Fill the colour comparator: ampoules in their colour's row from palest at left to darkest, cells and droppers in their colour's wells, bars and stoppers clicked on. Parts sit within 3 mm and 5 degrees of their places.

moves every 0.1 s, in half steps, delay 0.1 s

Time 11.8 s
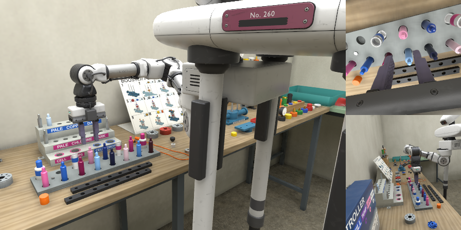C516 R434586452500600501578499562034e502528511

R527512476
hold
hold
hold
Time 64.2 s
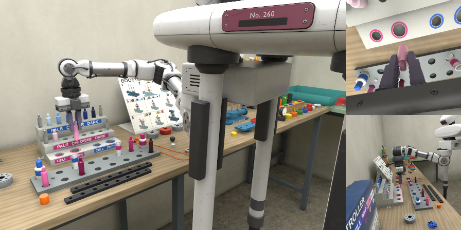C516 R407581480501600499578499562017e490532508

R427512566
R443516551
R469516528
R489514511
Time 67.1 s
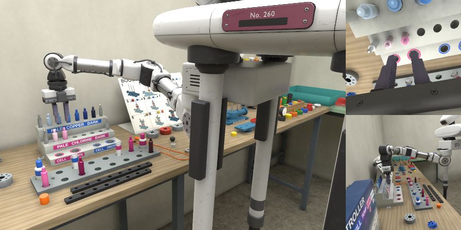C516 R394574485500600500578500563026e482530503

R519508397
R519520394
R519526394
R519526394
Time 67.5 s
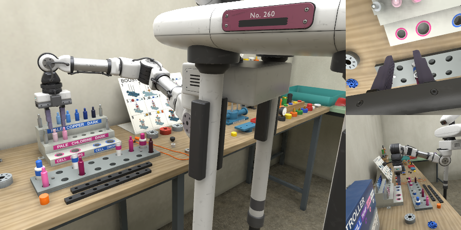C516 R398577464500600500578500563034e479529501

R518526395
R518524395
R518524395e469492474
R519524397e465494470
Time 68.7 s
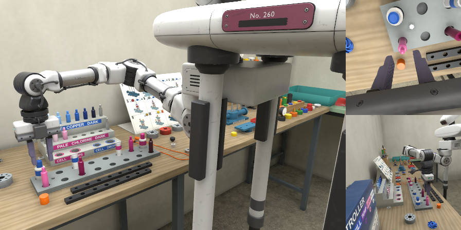C516 R405587423500600500578500563034e465529490

R500504500
R500518500
R499536501
R499546501
R497548500
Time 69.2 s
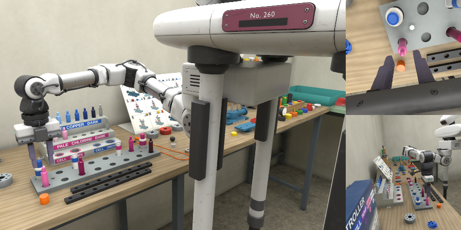C516 R405592423500600500578500563034e465531490

R500544500
R500534500
R500520500
hold
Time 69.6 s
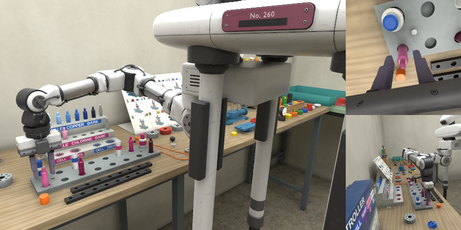C516 R405600423500600500578500563034e464535491

hold
R500500500500500500480
hold
hold
hold
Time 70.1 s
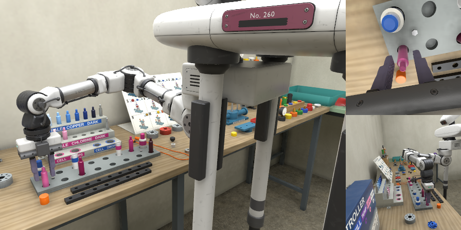C516 R405600422500600500578500563022e464535491

hold
hold
R500500500500500500496
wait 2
R501472501
R500442506
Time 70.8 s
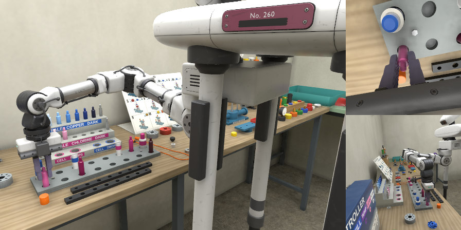C516 R405599423500600500578500563017e464534491

R498418521
R497414542
R494432571
R494456593
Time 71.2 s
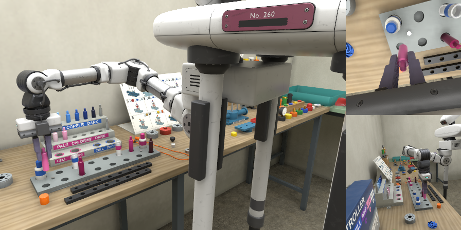C516 R404583430500600500578500563017e469528493

R494480607
R494490610
R492496612
R492498612
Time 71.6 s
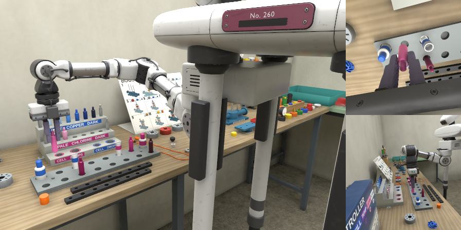C516 R403580452500600499578500563017e479529501

R492498612
R492496612
R492496612
R492496612
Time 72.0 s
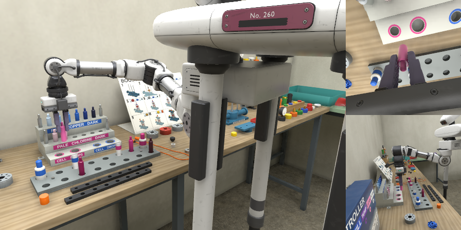C516 R402579475500600499578500563017e486531506

R494500610
R494504605
R494518585
R495528558
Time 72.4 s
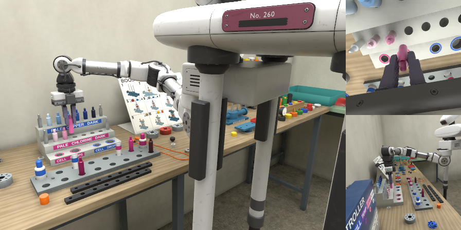C516 R400580495501600499578500563017e489534508

R497528528
R499518510
hold
hold
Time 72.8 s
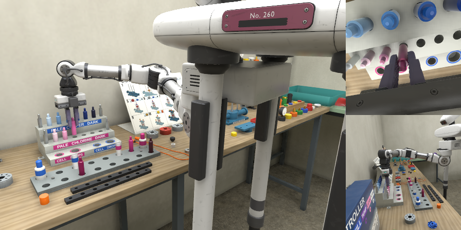C516 R400584499500600500578500563017e489536509

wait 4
R500500497
hold
hold
hold
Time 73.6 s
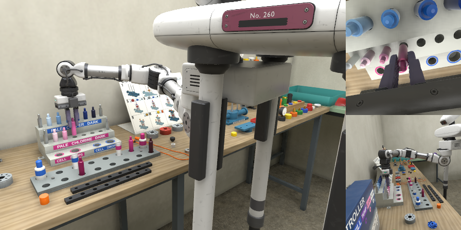C516 R400584499501600500578500563017e489536509

R501508501
R503516500
R503524500
R500526500
R500530500
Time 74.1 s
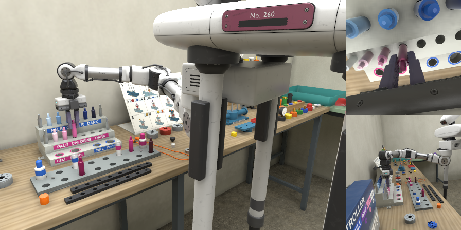C516 R401588499501600500578500563017e490538509

R500530500
R500522500
hold
hold
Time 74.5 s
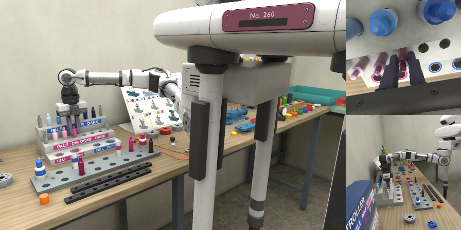C516 R400593499501600500578500563017e490540510

hold
R500500500500500500510
R500500500500500500509
hold
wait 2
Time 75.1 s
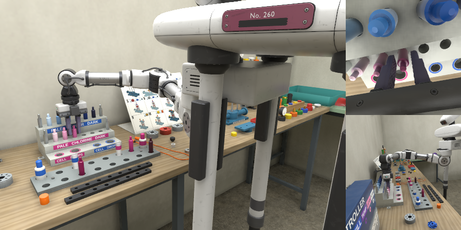C516 R400593499501600500578500563026e490540510

hold
R500486500
R500460500
R507430499
R518408496
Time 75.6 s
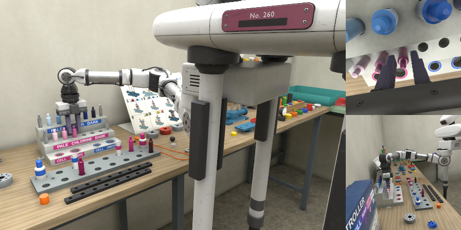C516 R400588499501600500578500563026e490536509

R542418492500498500508
R574450486
R598488482
R608514481e599496526
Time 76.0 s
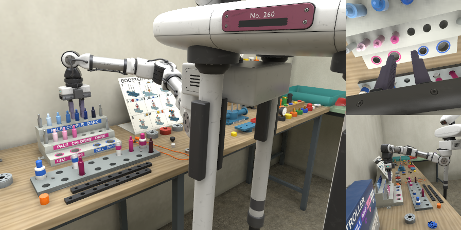C516 R411574497500600500577500563034e502530512

R606526480e600500522
R608530478
R608532478
R609532480
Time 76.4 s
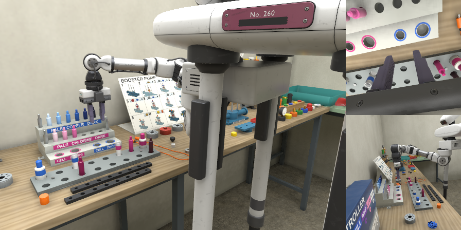C516 R432579493500600500577500563034e522531515

R606532480
R603530479
R592526482
R571520486
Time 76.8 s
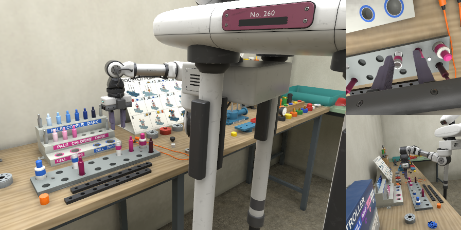C516 R453585489500600500577500563034e541534515

R544514490
R520508494
hold
hold
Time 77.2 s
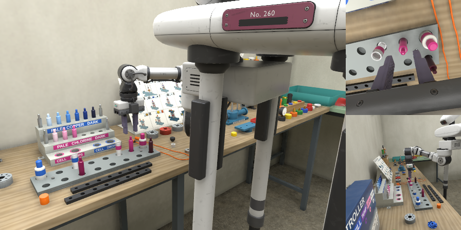C516 R461587487500600500577500563034e547536514

hold
hold
R500518500
R499536501500502500500
R500548500
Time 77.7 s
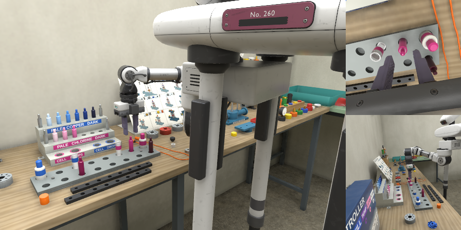C516 R461591487500600500578500563034e547537515

R500548500
R500542500
R500534500
R500520500
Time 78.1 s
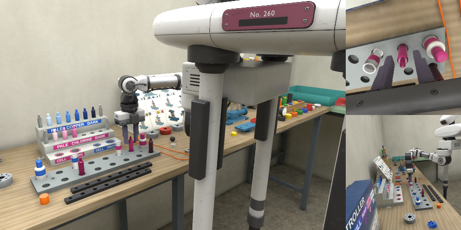C516 R461599487500600500578500563034e547541515

hold
hold
R500500500500500500480
hold
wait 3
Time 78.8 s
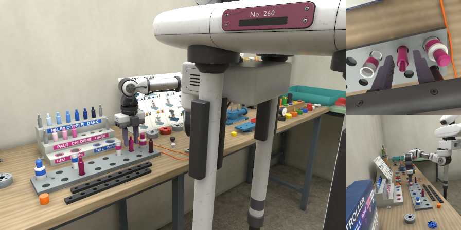C516 R461600487500600500578500563027e547542515

hold
hold
hold
R499472501500500500496
R494442503
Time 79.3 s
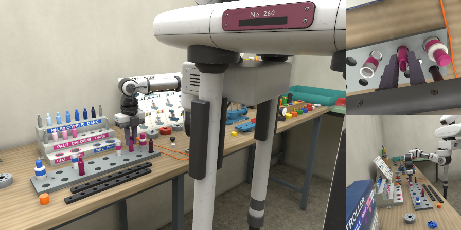C516 R461600487500600500578500563017e547541515

R479416507
R457412514
R431430524
R408458532
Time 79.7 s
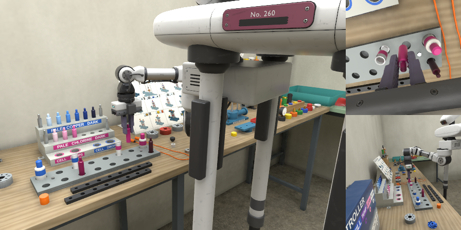C516 R455584489500600500578500563017e539533515

R394480535
R389490536
R389494536
R391496537
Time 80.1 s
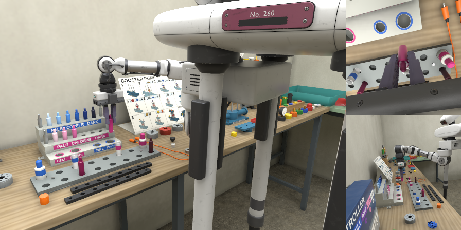C516 R434579496501600499578500563017e519532516

R391498537
R395504536
R416520529
R442532521
